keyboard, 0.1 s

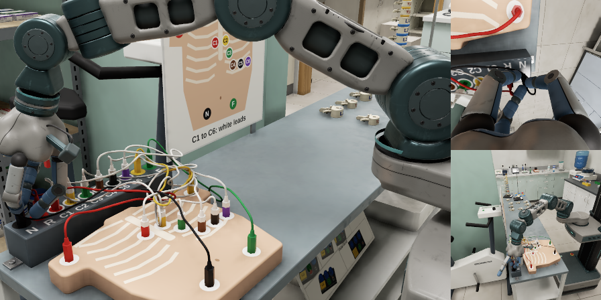R -322 366 658, -29 96 -3, -95 -29 -8, 126, tips 0 -26 161, 11 0 152, 0 119 142, -10 0 152. Base. Camera 459, 0 39 92, 100 0 0

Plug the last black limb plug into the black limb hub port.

> z8 thumb 0 -1 -1
